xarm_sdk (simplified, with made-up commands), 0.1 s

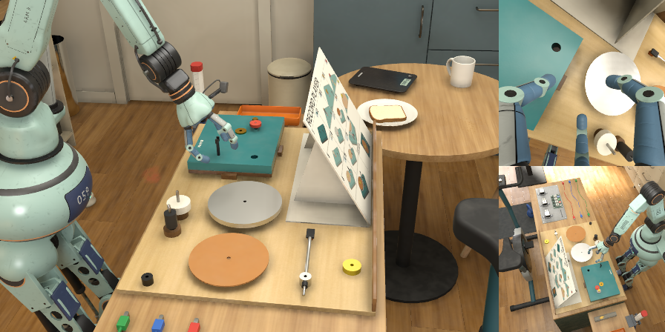R 444 53 126, 51 -1 -86, 2 -100 2, 79, tips 0 -50 147, 40 23 147, -41 23 147. Base. Camera 760 -1206 869, -16 83 -53, 99 16 -5
arm.set_servo_cartesian([444.2, 53.1, 126.2, 178.8, -30.3, 1.7])
arm.set_gripper_position(475)
arm.move_thumb(0.0, -49.7, 147.0)
arm.move_index(40.3, 23.1, 146.8)
arm.move_middle(-40.6, 23.5, 146.7)
base.move(0.0, 0.0, 0.0)

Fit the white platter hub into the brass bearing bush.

arm.set_servo_cartesian([430.1, 21.9, 125.1, 174.5, -32.2, -4.5])
arm.set_gripper_position(424)
arm.move_thumb(0.0, -49.2, 146.0)
arm.move_index(36.6, 20.9, 146.3)
arm.move_middle(-36.4, 21.4, 146.2)
